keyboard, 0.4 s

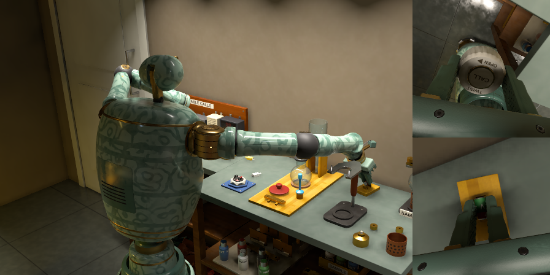R 593 882 1690, 44 87 24, 60 -9 -79, 14. L -145 803 1943, -1 100 0, 86 1 -51, 52. Base. Camera 929, -2 37 93, 100 5 0

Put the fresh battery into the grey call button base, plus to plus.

R> a45 r64 w7 q2 x14 L> x10
